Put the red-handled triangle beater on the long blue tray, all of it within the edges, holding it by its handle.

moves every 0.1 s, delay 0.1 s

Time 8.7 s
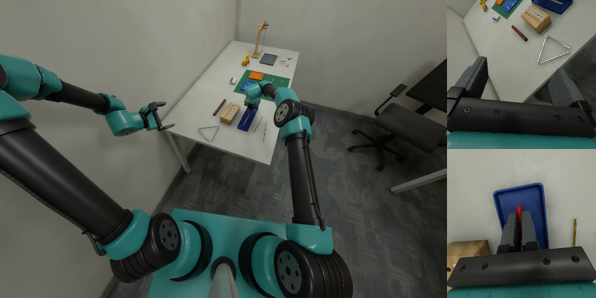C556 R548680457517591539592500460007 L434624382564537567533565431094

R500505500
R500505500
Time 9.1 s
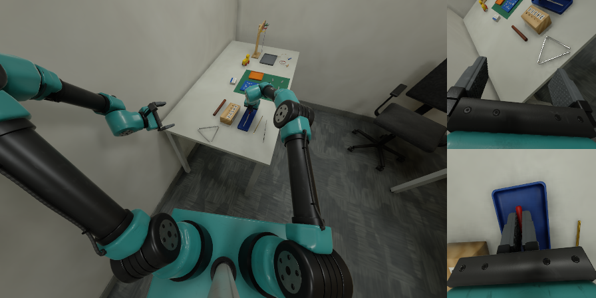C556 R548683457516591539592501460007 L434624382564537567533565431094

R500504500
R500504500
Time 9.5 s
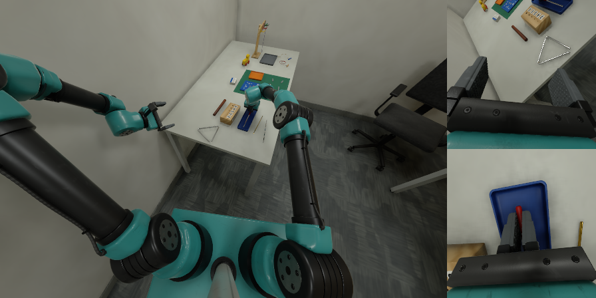C556 R548684457516591538592501460007 L434624382564537567533565431094

R500499500501500499500
hold
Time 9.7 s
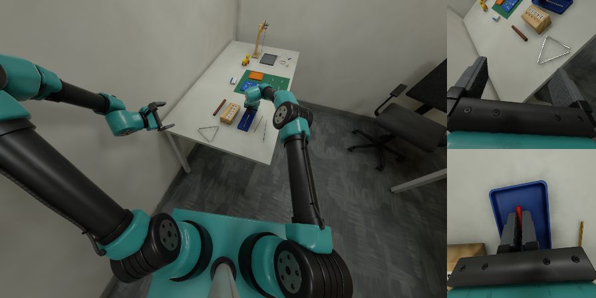C556 R548684457516591538592501460007 L434624382564538567533565431094

R500500500500500500500
hold
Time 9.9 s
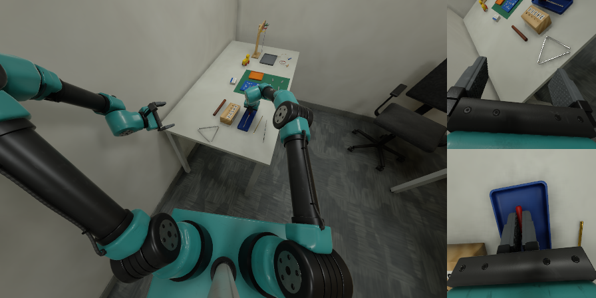C556 R548684457516591538592500460007 L434624382564537567533565431094

hold
R500499500501500499500
hold
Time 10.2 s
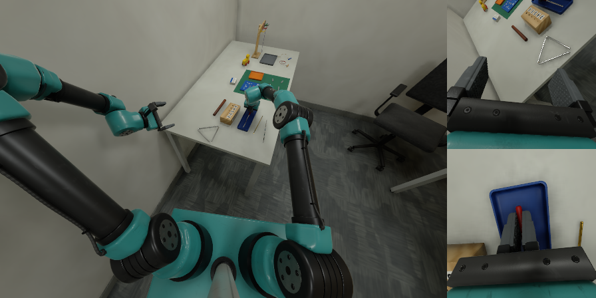C556 R548684457516591538592500460007 L434624382564537567533565431094

R500499500
hold
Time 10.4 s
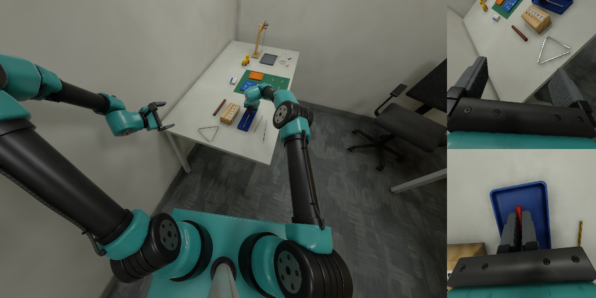C556 R548684457517591539592500460007 L434624382564537567533565431094

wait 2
R500500501500500500519
hold
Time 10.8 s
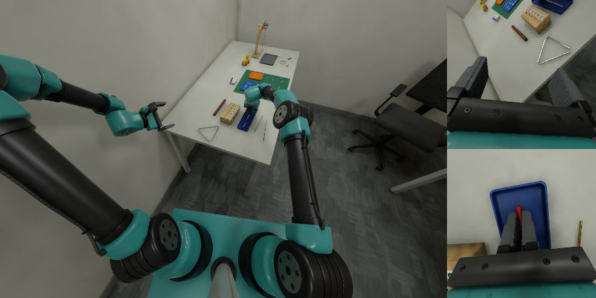C556 R548684457517591538592500460007 L434624382564537567533565431094

hold
hold
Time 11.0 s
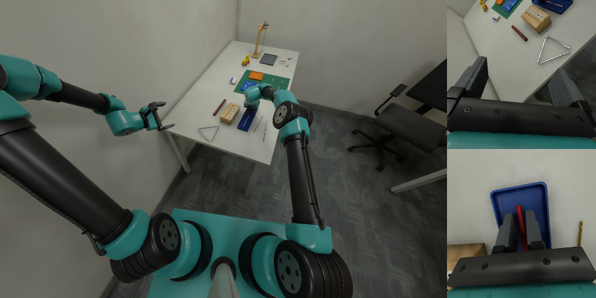C556 R548684457517591538592500460025 L434624382564537567533565431094

hold
hold
R500497500
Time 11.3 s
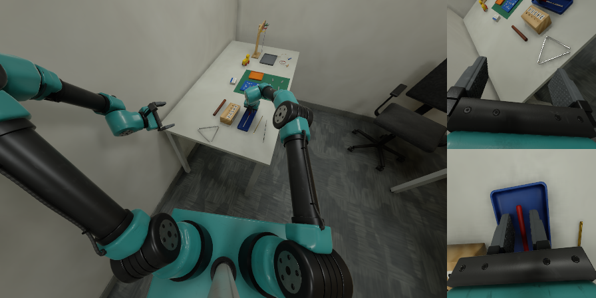C556 R548684457517591539592500460026 L434624382564537567533565431094

R500491499
R500482498
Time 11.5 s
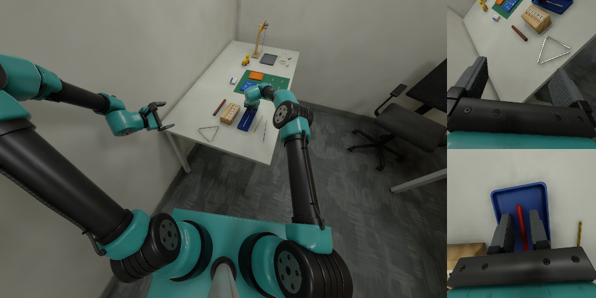C556 R548682457517591539592500460026 L434624382564537567533565431094

R500474497
R500467493500500500540
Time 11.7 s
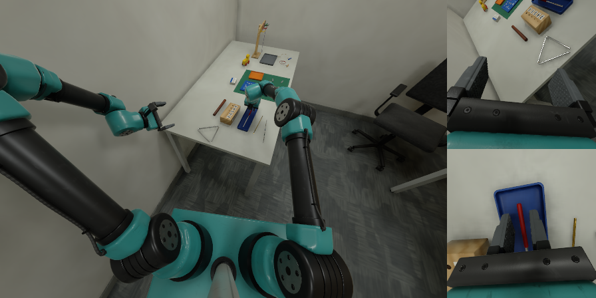C556 R548677456517591539592500460026 L434624382564537567533565431094

R500458487500500500540
R501459482500500500540
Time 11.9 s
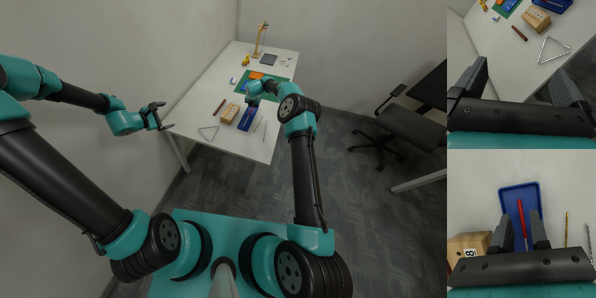C556 R548668453517591539592500460035 L434624382564537567533565431094

R501464480499500500540
R500472481499500500540
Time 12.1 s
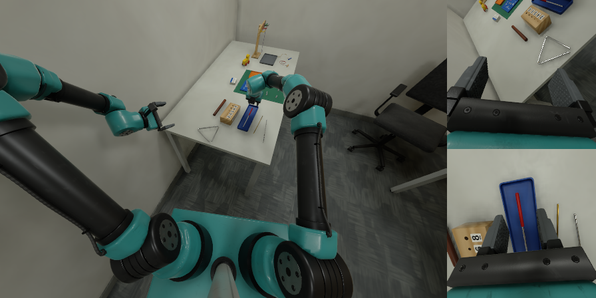C556 R549660449517591539592500460053 L434624382564537567533565431094

R500479484500500501540
R500487489
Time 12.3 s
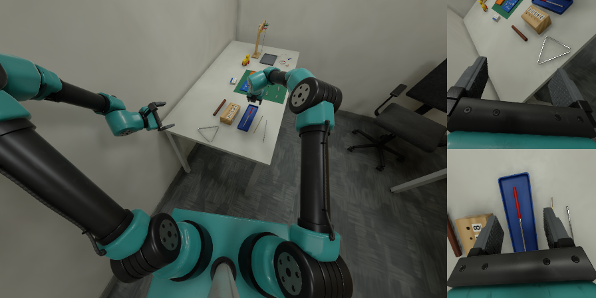C556 R549655445516591539592500460071 L434624382564537567533565431094

hold
R500500499
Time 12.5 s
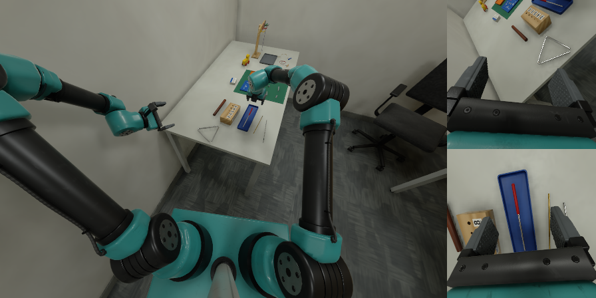C556 R549654444516591539592501461089 L434624382564537567533565431094

hold
hold
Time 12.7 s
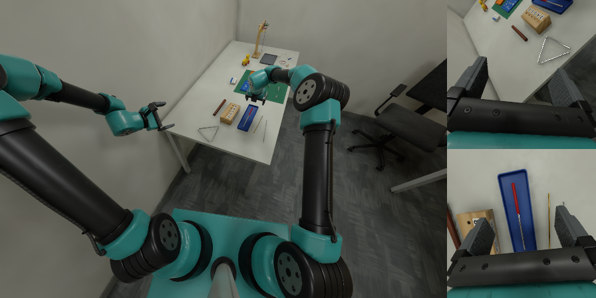C556 R549654444516591539592501460093 L434624382564537567533565431094

hold
hold
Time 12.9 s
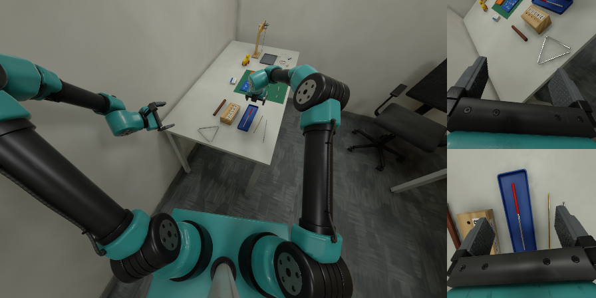C556 R549654444516591539592501460093 L434624382564537567533565431094

hold
hold
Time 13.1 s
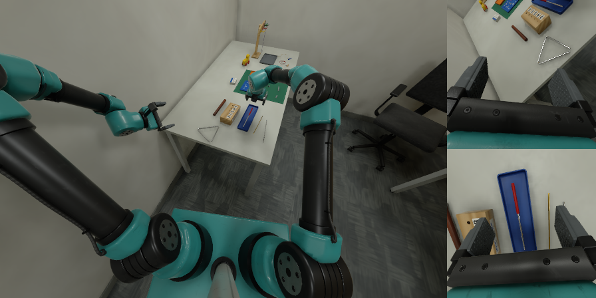C556 R549654444516591539592501460093 L434624382564537567533565431094

hold
hold
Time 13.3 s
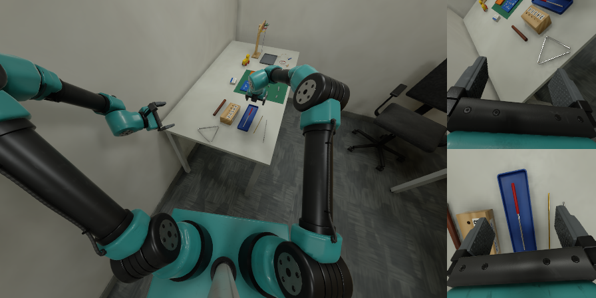C556 R549654444516591539592501460093 L434624382564537567533565431094

hold
hold
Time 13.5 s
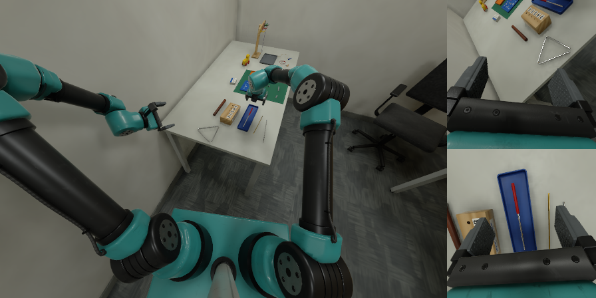C556 R549654444516591539592501460093 L434624382564537567533565431094

done
